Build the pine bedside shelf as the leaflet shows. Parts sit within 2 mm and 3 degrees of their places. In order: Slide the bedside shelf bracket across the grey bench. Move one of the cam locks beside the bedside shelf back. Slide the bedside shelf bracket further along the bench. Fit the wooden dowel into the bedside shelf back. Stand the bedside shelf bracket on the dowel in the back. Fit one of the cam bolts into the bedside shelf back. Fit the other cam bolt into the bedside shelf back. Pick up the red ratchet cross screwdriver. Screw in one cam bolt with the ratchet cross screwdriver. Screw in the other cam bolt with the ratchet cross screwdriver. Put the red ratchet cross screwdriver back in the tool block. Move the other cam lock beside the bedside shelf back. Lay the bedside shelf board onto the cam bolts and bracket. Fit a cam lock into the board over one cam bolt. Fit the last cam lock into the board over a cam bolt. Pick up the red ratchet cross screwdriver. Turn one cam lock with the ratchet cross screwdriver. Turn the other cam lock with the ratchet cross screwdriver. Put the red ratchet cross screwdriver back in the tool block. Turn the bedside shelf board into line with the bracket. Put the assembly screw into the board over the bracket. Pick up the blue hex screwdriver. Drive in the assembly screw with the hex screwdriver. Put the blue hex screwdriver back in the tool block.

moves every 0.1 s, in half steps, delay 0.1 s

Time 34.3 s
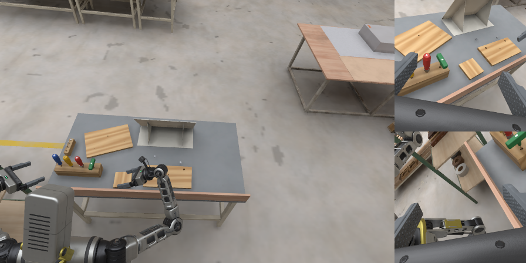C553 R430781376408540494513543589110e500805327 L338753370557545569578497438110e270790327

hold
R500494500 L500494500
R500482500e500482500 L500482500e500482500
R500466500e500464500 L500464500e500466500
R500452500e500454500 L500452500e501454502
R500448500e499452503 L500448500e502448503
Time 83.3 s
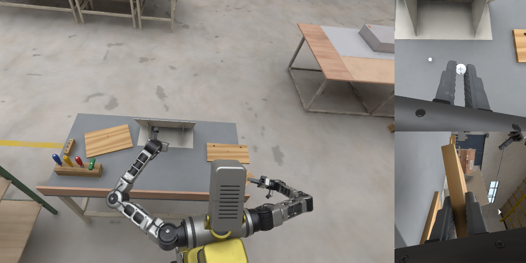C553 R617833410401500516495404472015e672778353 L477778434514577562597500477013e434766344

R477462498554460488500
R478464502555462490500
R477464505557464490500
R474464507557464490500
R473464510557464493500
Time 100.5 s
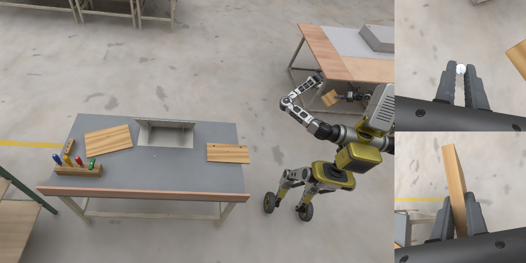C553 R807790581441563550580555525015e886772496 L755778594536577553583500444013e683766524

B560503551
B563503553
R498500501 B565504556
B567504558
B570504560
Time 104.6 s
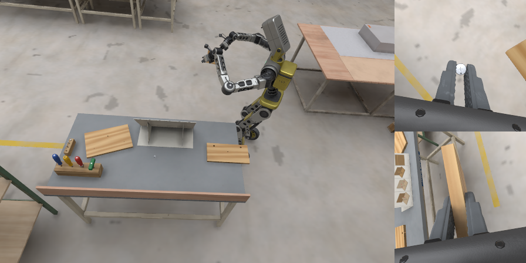C553 R568790690434563459500555584015e669772740 L540778644460577551579500561013e583766554

B515500506
B518500507
B521500508
B525500510
B528500511
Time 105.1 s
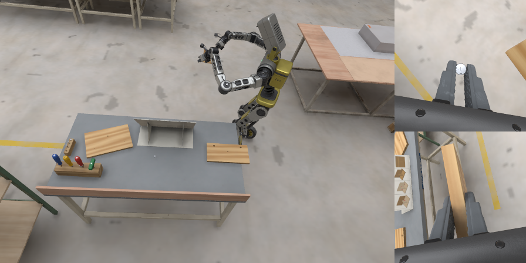C553 R558790691435563457498555584015e659772743 L531778644459577549577500564013e577766555

B532501513
B535501514
B538501515
B541500517
B545500518
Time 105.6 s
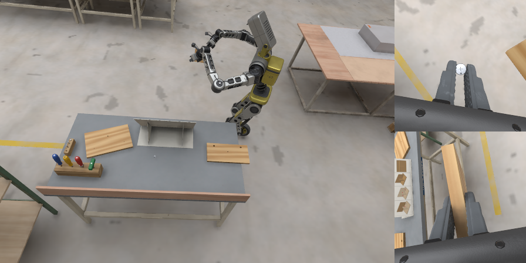C553 R538790692438563454494555584015e637772749 L513778643457577547574500567013e564766557

B548501519
B550501520
R499500498 L499500498 B553501521
B555501522
B558502524
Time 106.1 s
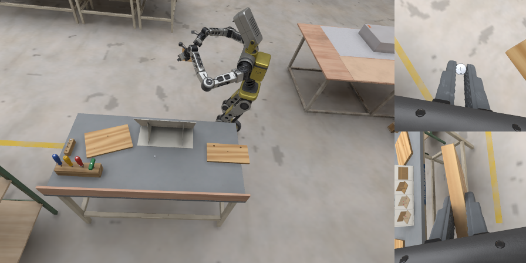C553 R508790691441563450488555583015e604772756 L487778642453577544568500573013e546766559

B561502525
B563501525
B564501526
B566502527
B568502527
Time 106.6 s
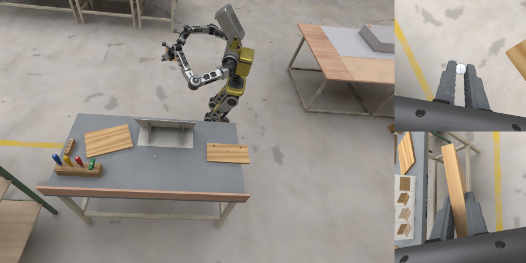C553 R471790688447563444480555581015e561772761 L455778636449577539561500579013e522766560

L499502498 B570502528
B572502529
B573502529
B574502529
B574502530
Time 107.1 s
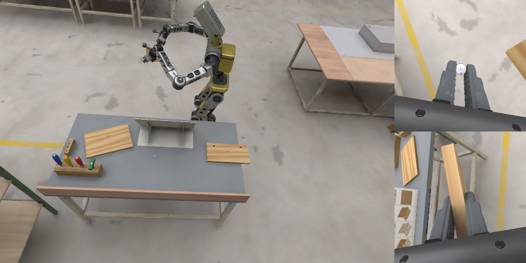C553 R430790679453563439471555579015e512772762 L420778626445577533552500585013e494766557

B575502531
B576502531
B577502530
B576502530
B576502531
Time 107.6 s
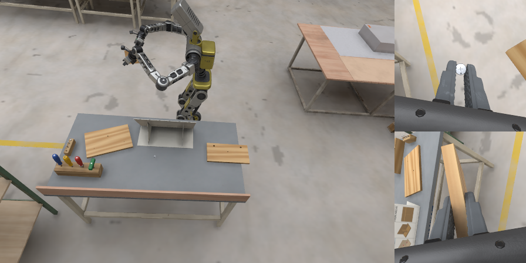C553 R387790666460563434462555575015e459772757 L383778612442577527542500591013e465766552

B576502531
B576502531
B576502530
B575502530
B574502530
